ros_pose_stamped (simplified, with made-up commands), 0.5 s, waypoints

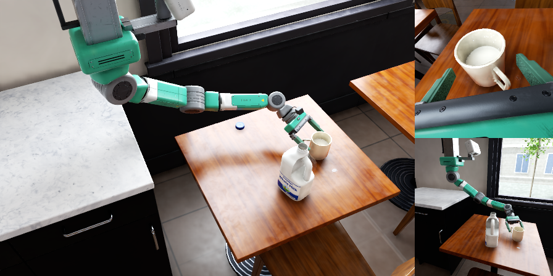R 703 -239 819, 41 -78 -47, -88 -47 0, 110. Base. Camera -102 -1068 1969, 26 64 -72, 92 -40 -3
pose: {position: {x: 0.7026, y: -0.2392, z: 0.8195}, orientation: {x: 0.736, y: -0.442, z: 0.440, w: 0.264}}
gripper: {position: 0.1100}
base: {forward: 0.0000, left: 0.0000, turn_left: 0.000}

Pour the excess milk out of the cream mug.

pose: {position: {x: 0.7161, y: -0.2637, z: 0.8010}, orientation: {x: 0.735, y: -0.442, z: 0.441, w: 0.265}}
base: {forward: -0.0001, left: 0.0000, turn_left: 0.000}
